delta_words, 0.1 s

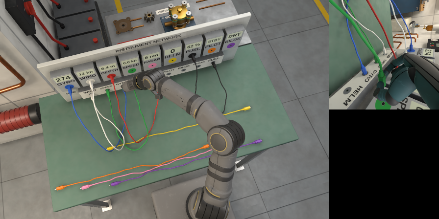R -145 1000 509, -3 80 60, -95 17 -28, 4, tips 15 26 91, 16 47 92, 6 37 53. Base. Camera 1181, -1 93 37, 100 1 0

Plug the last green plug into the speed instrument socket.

R right 1 down 4 away 2 tipaway 0 close 4t501508496i501492496m500500500 B500500500
